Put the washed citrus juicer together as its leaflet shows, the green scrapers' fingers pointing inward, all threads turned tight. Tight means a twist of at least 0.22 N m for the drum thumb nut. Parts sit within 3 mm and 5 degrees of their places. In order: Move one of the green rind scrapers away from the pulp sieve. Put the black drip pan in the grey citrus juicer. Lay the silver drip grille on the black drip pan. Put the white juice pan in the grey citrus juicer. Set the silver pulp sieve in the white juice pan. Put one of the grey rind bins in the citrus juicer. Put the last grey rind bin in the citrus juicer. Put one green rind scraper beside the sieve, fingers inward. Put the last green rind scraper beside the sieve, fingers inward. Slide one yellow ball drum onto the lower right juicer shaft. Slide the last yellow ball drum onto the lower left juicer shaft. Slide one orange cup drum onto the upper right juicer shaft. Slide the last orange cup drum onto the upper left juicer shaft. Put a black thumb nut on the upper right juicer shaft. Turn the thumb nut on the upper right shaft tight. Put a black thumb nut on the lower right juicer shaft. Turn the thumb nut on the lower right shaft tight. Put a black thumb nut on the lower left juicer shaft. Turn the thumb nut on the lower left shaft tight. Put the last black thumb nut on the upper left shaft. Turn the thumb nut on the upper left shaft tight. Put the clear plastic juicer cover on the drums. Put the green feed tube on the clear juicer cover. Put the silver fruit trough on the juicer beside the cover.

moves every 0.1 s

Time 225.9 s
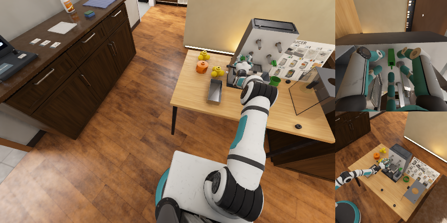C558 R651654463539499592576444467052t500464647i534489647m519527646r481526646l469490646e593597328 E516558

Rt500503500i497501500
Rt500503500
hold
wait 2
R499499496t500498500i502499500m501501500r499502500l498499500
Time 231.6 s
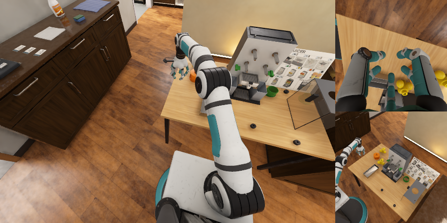C558 R525660428500600500581500559053t500465647i533489646m520528646r480528646l467489646e545580331 E516558

B550485500
B551485500
B552484500
B553484500
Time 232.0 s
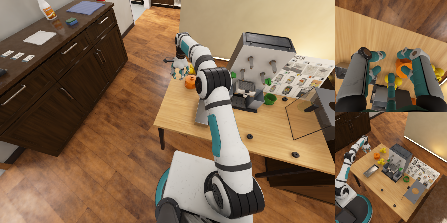C558 R525660428500600500581500559053t500465647i533489646m520528646r480528646l467489646e545580331 E516558

B553484500
B552485499
B551485500
B550485500
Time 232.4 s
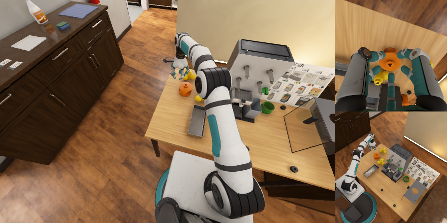C558 R525660428500600500581500559053t500465647i533489646m520528646r480528646l467489646e544580328 E516558

B548485500
B546486500
B543487500
B540488500
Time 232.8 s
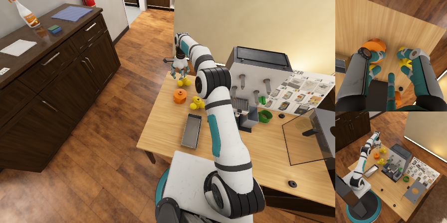C558 R525660428500600500581500559053t500465647i533489646m520528646r480528646l467489646e545580330 E516558

B537489500
B533490500
B529491500
B525493500
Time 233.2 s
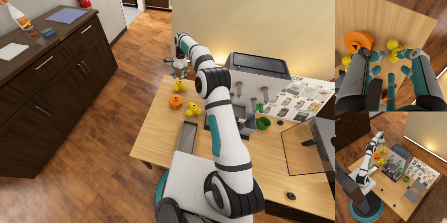C558 R525660427500600500581500559053t500465647i533489646m520528646r480528646l467489646e544580329 E516558

B520494500
B516495500
B511497500
B506499500
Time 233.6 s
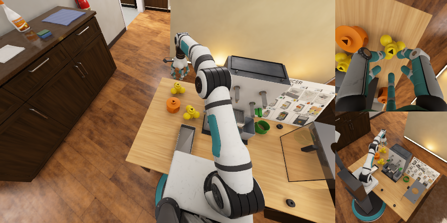C558 R525660427500600500581500559053t500465647i533489646m520528646r480528646l467489646e543580328 E516558

hold
hold
hold
hold
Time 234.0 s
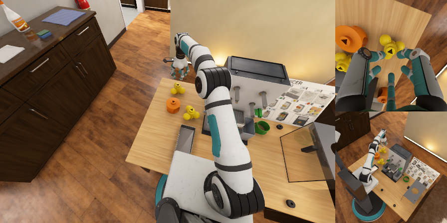C558 R525660428500600500581500559053t500465647i533489646m520528646r480528646l467489646e544580328 E516558

R501506499
R501513498
R501518498
R502520498
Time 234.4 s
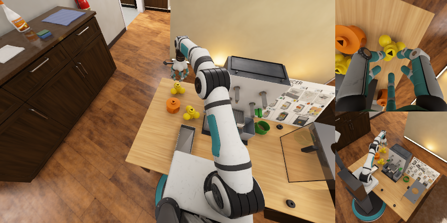C558 R525665428500600500581500559053t500465647i533489646m520528646r480528646l467489646e544581329 E516558

R502519498
R502514498
R501507498501501500500
hold
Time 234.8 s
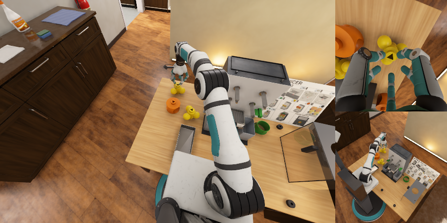C558 R526672427500600500581500558053t500465647i533489646m520528646r480528646l467489646e544583330 E516558

R500498498500500500500
hold
hold
R501499499
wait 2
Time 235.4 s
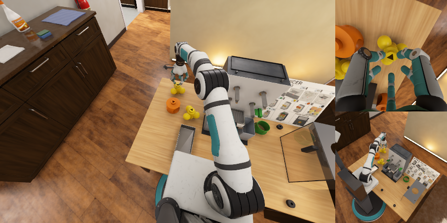C558 R526672427500600500581500558053t500465647i533489646m520528646r480528646l467489646e544583330 E516558

R501503498
R501509498
R500514499
R500517499
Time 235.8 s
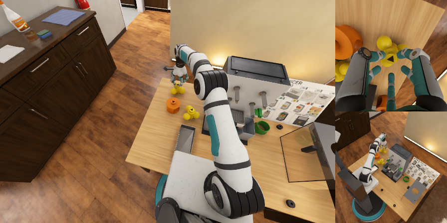C558 R526676427500600500581500558053t500465647i533489646m520528646r480528646l467489646e543585331 E516558

R500518499
R501516498
R501511499501500500500
R501507498
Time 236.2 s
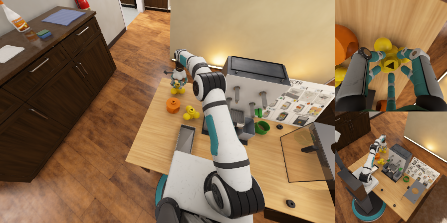C558 R526683427500600500581500558053t500465647i533489646m520528646r480528646l467489646e543588332 E516558

hold
hold
R500499499
hold
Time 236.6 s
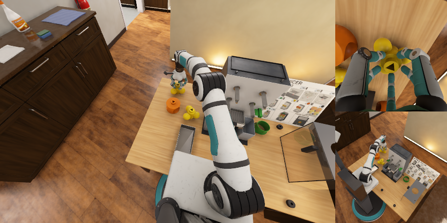C558 R526684427500600500581500558053t500465647i533489646m520528646r480528646l467489646e543588332 E516558

Rt500502500i499500500m499499500r500499500l501500500
Rt500505500i495501500m497496500r502496500l504501500
Rt500508500i492503500m495493500r504493500l508503500
Rt500510500i490503500m494491500r506491500l510503500
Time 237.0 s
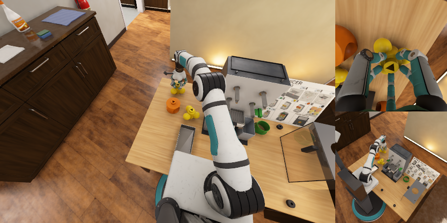C558 R526684427500600500581500558043t500471647i528491647m517524647r482524647l471491647e543588332 E516558

Rt500503500i495502500m497496500r503495500l506502500
Rt500509496i487504494m492489494r508489494l512504494
Rt500517490i475508485m484478484r516479485l525508485
Rt500524485i466511477m479471476r521472477l533511477
Rm479471477
R501497498
R501494499
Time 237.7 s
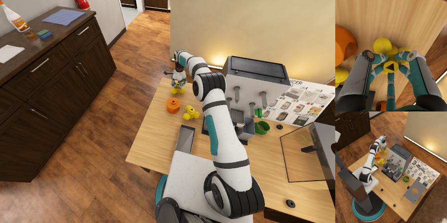C558 R526684427500600500581500558040t500473646i527491647m517523647r483523647l472491647e543587332 E516558

R501489499
R500485499
R500483499
R501482499
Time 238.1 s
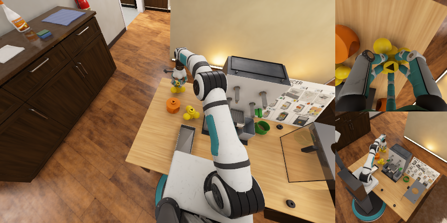C558 R526680427500600500581500558040t500473646i527491647m517523647r483523647l472491647e543585331 E516558

R501484499
R501487498
R500492498
hold
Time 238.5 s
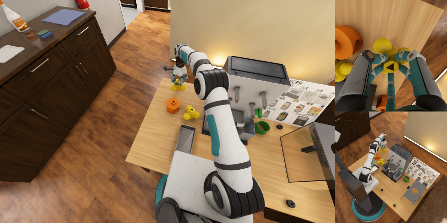C558 R526674427500600501581500558040t500473646i527491647m517523647r483523647l472491647e544583330 E516558

hold
R501498499
E498499
E481495
E454488
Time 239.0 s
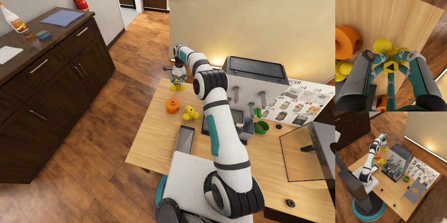C558 R522675427500600500580500560040t500473646i527491647m517523647r483523647l472491647e542583331 E515558

E426481
E414478
E424480
E452487
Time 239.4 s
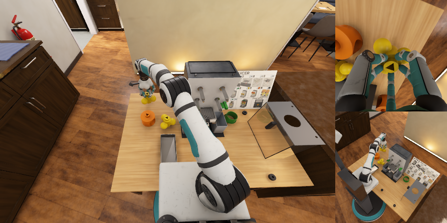C553 R458676421500600500556500583040t500473646i527491647m517523647r483523647l472491647e508585336 E496553

hold
hold
hold
hold
hold
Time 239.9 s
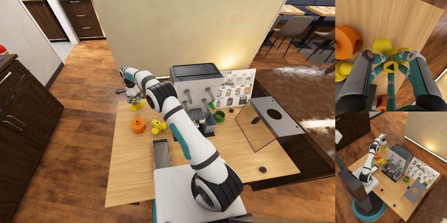C551 R443676417500600500550500587040t500473646i527491647m517523647r483523647l472491647e500585336 E491552

hold
R508492503498503502500
R516485507497507505500
R525477513495511508500
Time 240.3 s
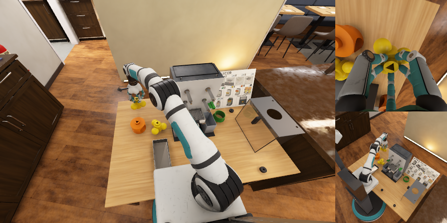C551 R447674418496600498554504584040t500473646i527491647m517523647r483523647l472491647e503583337 E491552

R532471516494514510500
R538465521493517512500
R541462522493519514500
R542461523494520515500
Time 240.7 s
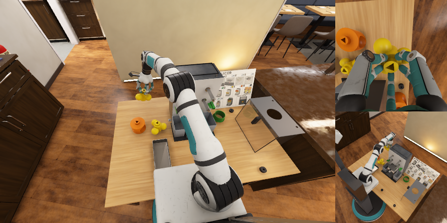C551 R461660427477597491571523567040t500473646i527491647m517523647r483523647l472491647e516578340 E491552

R543460522494520516500
R544461521495519516500
R544461520495519515500
R544461519496520515500
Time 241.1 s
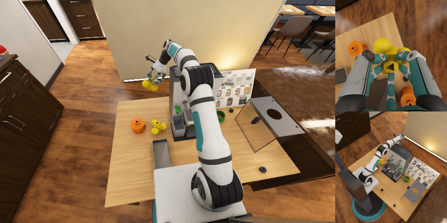C551 R481640438449586496579549537040t500473646i527491647m517523647r483523647l472491647e531572342 E491552

R545461518497520516500
R545460516497519516500
R546461515497519516500
R546462512498519516500
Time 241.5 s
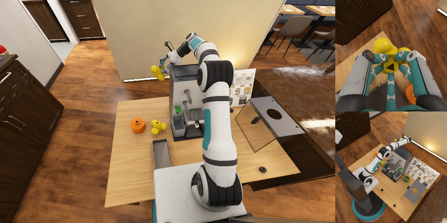C551 R501623446430571510572569511040t500473646i527491647m517523647r483523647l472491647e544565339 E491552

R547461510498519517500
R548462507497519517500
R549464505497519517500
R550466502498519517500
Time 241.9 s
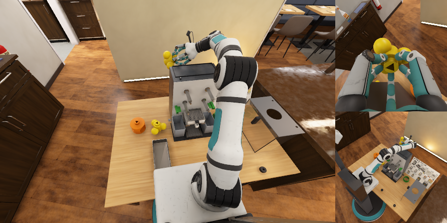C551 R522606450420552531551585489040t500473646i527491647m517523647r483523647l472491647e555558332 E491552

R552468500498519517500
R553471496497519517500
R554475493496519517500
R555480489496520517500
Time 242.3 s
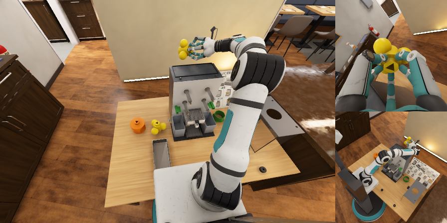C551 R543595450421535550526593475040t500473646i527491647m517523647r483523647l472491647e563551323 E491552

R556485486496519517500
R555490482496518518500
R555496479496518518500
R554501475496518517500
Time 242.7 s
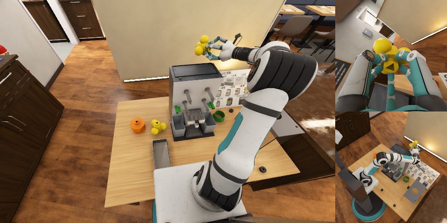C551 R571591442433517572487593466040t500473646i527491647m517523647r483523647l472491647e568545313 E491552

R552506472496517516500
R549510469496516516500
R548513468496516517500
R546516467496516517500
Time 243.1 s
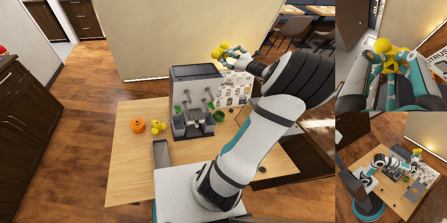C551 R594596429451507587455583468040t500473646i527491647m517523647r483523647l472491647e571542304 E491552

R545518466497516516500
R544519466498516516500
R542520466498516515500
R537519468498515514500
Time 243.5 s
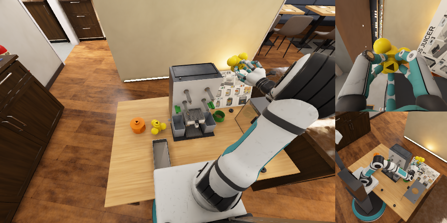C551 R614605414473501596429568479040t500473646i527491647m517523647r483523647l472491647e574540298 E491552

R532516472499513512500
R524512479500510509500
R516509485500507506500
R508504492500504503500
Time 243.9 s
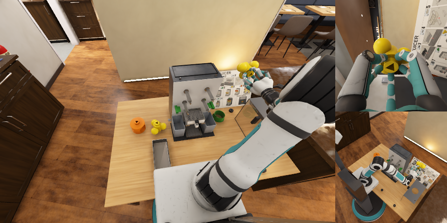C551 R625610406487500599419558490040t500473646i527491647m517523647r483523647l472491647e576540295 E491552

hold
hold
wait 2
R499499499
R498499499
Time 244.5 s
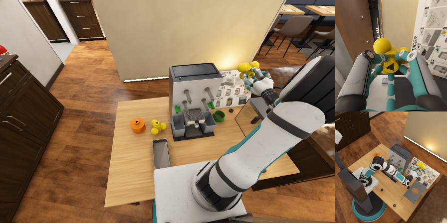C551 R625610406487500599419558490040t500473646i527491647m517523647r483523647l472491647e576540295 E491552

R497499499
R498499499
hold
hold
hold
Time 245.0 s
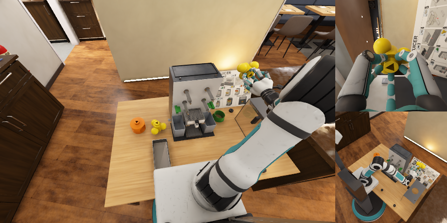C551 R624610406487500599419558490040t500473646i527491647m517523647r483523647l472491647e576540295 E491552

B493502500
B480506499
B466511499
B455514499
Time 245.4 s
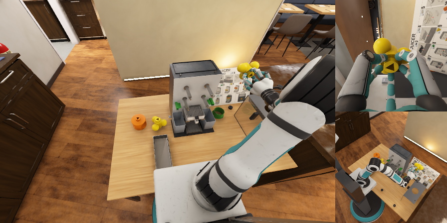C551 R624610405487500599419558490040t500473646i527491647m517523647r483523647l472491647e576540296 E491552

B449516499
B448516499
B452515499
B461512499
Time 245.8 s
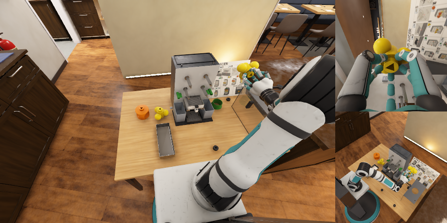C551 R624610406487500599419558490040t500473646i527491647m517523647r483523647l472491647e576540296 E491552

B473508499
B487504499
B496505500
B495513500
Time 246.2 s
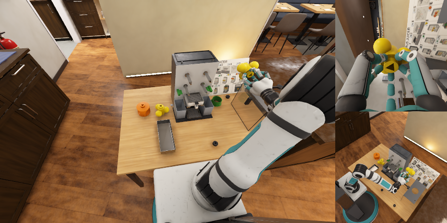C551 R624611406487500599419558490040t500473646i527491647m517523647r483523647l472491647e576540295 E491552

B489523500
B484533500
B480540500
B477545500
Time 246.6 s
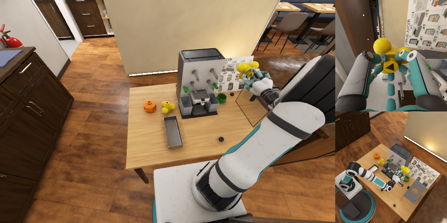C551 R624610405487500599419558490040t500473646i527491647m517523647r483523647l472491647e578540296 E491552

B476549500
B475550500
B476547500
B479543500
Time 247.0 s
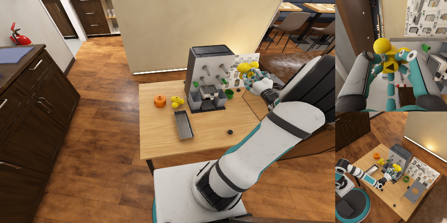C551 R624610406487500599419558490040t500473646i527491647m517523647r483523647l472491647e579540297 E491552

B482537500
B485530500
B490520500
B495509500
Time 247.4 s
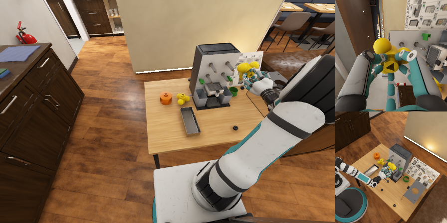C551 R625610406487500599419558490040t500473646i527491647m517523647r483523647l472491647e577540296 E491552

hold
hold
hold
hold
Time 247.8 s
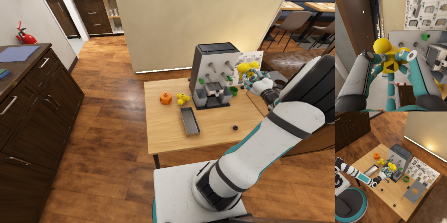C551 R624610406487500599419558490040t500473646i527491647m517523647r483523647l472491647e576540295 E491552

hold
R499501499
R500508499e500509500
R500516499e499518499
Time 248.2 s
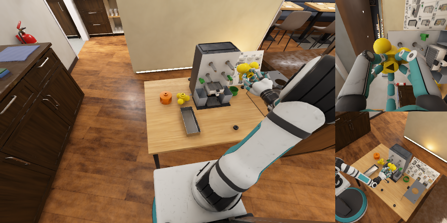C551 R624611406487500599419558490040t500473646i527491647m517523647r483523647l472491647e576539295 E491552

R500521499e500522500
R499524499e502522502
R499524499e502522502
R499521499e501521501
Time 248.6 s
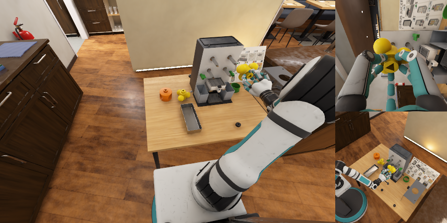C551 R624612406487500599419558490040t500473646i527491647m517523647r483523647l472491647e577541296 E491552

R500517499e499519500
R500516499e499519499
R500517499e499520499
R499517499e499520499
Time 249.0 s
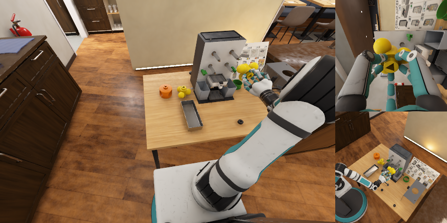C551 R624611406487500599419558490040t500473646i527491647m517523647r483523647l472491647e577540296 E491552

R499512499e497517498
R499505499e498509498
hold
hold
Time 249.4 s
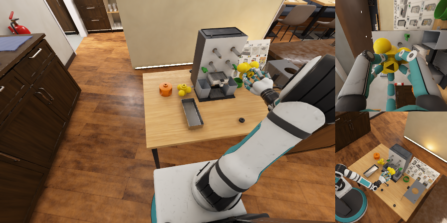C551 R624610406487500599419558490040t500473646i527491647m517523647r483523647l472491647e576540295 E491552

hold
hold
R499507499500499502500
R497516500499499503500
R496522503499499504500
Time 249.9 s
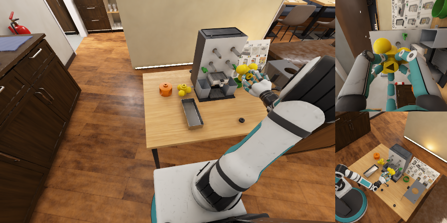C551 R624614406487501599418556489040t500473646i527491647m517523647r483523647l472491647e578541297 E491552

R495523507499498505500
R495520512500498504500
R495513515500499503500
R495506514
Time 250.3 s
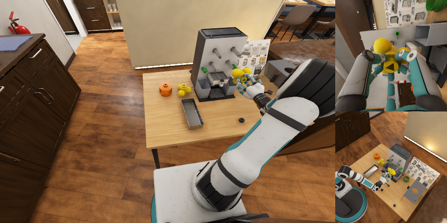C551 R622623411484501599415550486040t500473646i527491647m517523647r483523647l472491647e582546303 E491552

R496501511
R498499505
hold
hold
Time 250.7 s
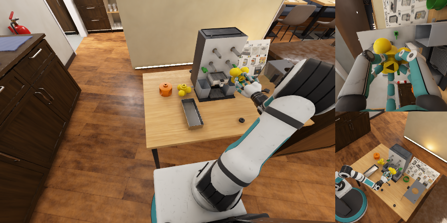C551 R621624414484501599415550486040t500473646i527491647m517523647r483523647l472491647e582547305 E491552

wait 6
R500498499
hold
hold
hold
R499498502
R499498504
